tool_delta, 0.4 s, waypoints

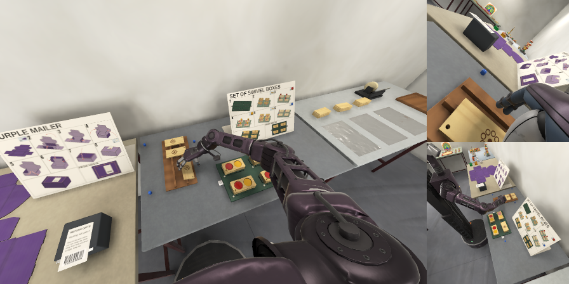R -118 599 365, -23 97 -7, -92 -25 -30, 81, tips 13 -9 104, 20 87 105, 5 87 105, -8 34 55, -18 33 50. Base. Camera 646, 0 76 66, 100 0 0

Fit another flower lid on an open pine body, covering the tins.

R503495524501500500500t500501501i500500500m500499500r500500500l499500499 B500500500
